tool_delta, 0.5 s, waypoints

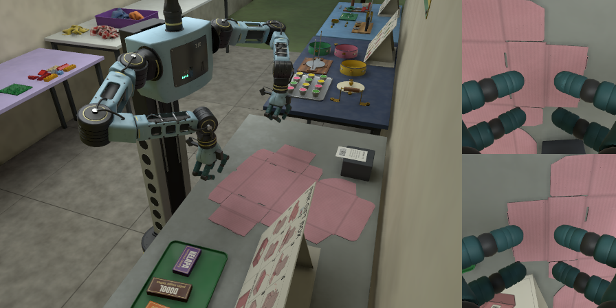R -85 760 982, 5 100 7, 58 -9 81, 22, tips 19 -19 109, 19 19 109, -19 19 109, -19 -19 109. L 170 761 1340, -5 100 -7, 58 9 81, 22, tips 19 19 109, 19 -19 109, -19 -19 109, -19 19 109. Base. Camera 919, -2 57 82, 100 3 0

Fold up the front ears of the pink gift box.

R522524604485500499499t500500500i500499499m500499499r500501499 L527498604515500499499i500500500m500500500r500500500 B500500500
